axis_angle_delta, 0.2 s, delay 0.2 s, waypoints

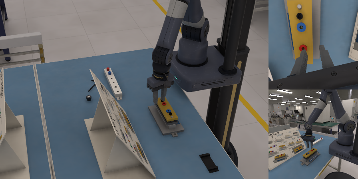R 324 248 902, 1 0 -100, 96 27 1, 30. Base. Camera 830 1494 1910, -24 -78 -58, -96 29 1

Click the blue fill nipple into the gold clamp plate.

position: 4.9 -13.8 -0.5; rotation: 0.00 -0.12 0.99 1.6
base: 0.0 0.0 0.0
